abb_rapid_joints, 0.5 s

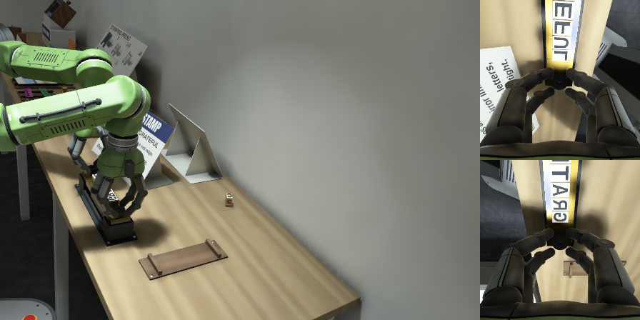R joints -13 -20 40 86 128 137 117, 411 -123 76, 0 0 -100, 91 42 0, 18, tips 18 -17 146, 18 17 146, -18 17 146, -18 -17 146. L joints -29 -46 70 74 138 122 -169, 332 61 75, 0 0 -100, -91 -41 0, 17, tips 18 17 147, 18 -17 146, -18 -17 147, -18 17 147. Torso joints 788. Base. Camera 442 -907 600, 25 87 -43, 97 -19 18
T_ROB_R: MoveAbsJ [-12.8,-19.6,40.4,86.4,128.2,137.0,116.5], vmax, fine, tool0;
T_ROB_R: g_MoveTo 17.5;
T_ROB_R: Set_thumb [18.4,-16.8,146.3];
T_ROB_R: Set_index [18.4,16.7,146.4];
T_ROB_R: Set_middle [-18.4,16.7,146.5];
T_ROB_R: Set_ring [-18.4,-16.7,146.4];
T_ROB_L: MoveAbsJ [-28.6,-46.4,70.1,74.3,138.2,121.6,-168.7], vmax, fine, tool0;
T_ROB_L: g_MoveTo 17.4;
T_ROB_L: Set_thumb [18.4,16.5,146.8];
T_ROB_L: Set_index [18.4,-16.9,146.5];
T_ROB_L: Set_middle [-18.4,-16.7,146.6];
T_ROB_L: Set_ring [-18.4,16.9,146.5];
Set_torso [788.5];
Set_base [0.0,0.0,0.0];

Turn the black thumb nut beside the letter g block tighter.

T_ROB_R: MoveAbsJ [-12.8,-24.5,50.3,80.8,129.1,135.5,61.3], vmax, fine, tool0;
T_ROB_R: g_MoveTo 17.8;
T_ROB_R: Set_thumb [18.6,-17.8,146.7];
T_ROB_R: Set_index [18.4,17.1,146.4];
T_ROB_R: Set_middle [-18.4,16.4,146.3];
T_ROB_R: Set_ring [-18.4,-16.5,146.4];
T_ROB_L: MoveAbsJ [-28.3,-42.5,63.7,81.2,134.3,128.3,-116.7], vmax, fine, tool0;
T_ROB_L: g_MoveTo 17.2;
T_ROB_L: Set_index [18.4,-17.3,146.6];
T_ROB_L: Set_middle [-18.4,-16.5,146.7];
T_ROB_L: Set_ring [-18.4,17.2,146.4];
Set_base [0.1,-0.2,0.0];
